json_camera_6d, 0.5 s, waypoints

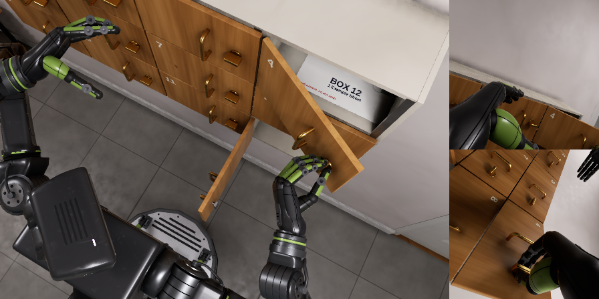R 180 36 761, 76 -62 18, -64 -76 11, 8, tips 12 34 124, 19 56 126, 3 58 126, -13 51 122, -28 52 109. L -214 -156 711, 95 25 18, -28 95 15, 96, tips 15 12 123, 21 -106 124, 4 -106 125, -13 -107 122, -28 -104 102. Camera 2163, -1 -30 -95
{"right": {"position": [0.180, 0.036, 0.761], "rotation": [-0.067, 0.201, 0.977, -0.645, -0.756, 0.111], "gripper": 0.008, "thumb": [0.012, 0.034, 0.124], "index": [0.019, 0.056, 0.126], "middle": [0.003, 0.058, 0.126], "ring": [-0.013, 0.051, 0.122], "little": [-0.028, 0.052, 0.109]}, "left": {"position": [-0.214, -0.156, 0.711], "rotation": [0.129, 0.192, -0.973, -0.277, 0.949, 0.151], "gripper": 0.096, "thumb": [0.015, 0.012, 0.123], "index": [0.021, -0.106, 0.124], "middle": [0.004, -0.106, 0.125], "ring": [-0.013, -0.107, 0.122], "little": [-0.028, -0.104, 0.102]}}

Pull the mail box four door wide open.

{"right": {"position": [0.179, 0.036, 0.762], "rotation": [-0.068, 0.201, 0.977, -0.649, -0.753, 0.109], "gripper": 0.028, "thumb": [0.015, 0.025, 0.124], "index": [0.020, 0.068, 0.125], "middle": [0.004, 0.068, 0.125], "ring": [-0.013, 0.067, 0.121], "little": [-0.028, 0.069, 0.109]}, "left": {"position": [-0.214, -0.157, 0.711], "rotation": [0.128, 0.192, -0.973, -0.277, 0.949, 0.151], "gripper": 0.096, "thumb": [0.015, 0.012, 0.123], "index": [0.021, -0.106, 0.124], "middle": [0.004, -0.106, 0.125], "ring": [-0.013, -0.107, 0.122], "little": [-0.028, -0.104, 0.102]}}
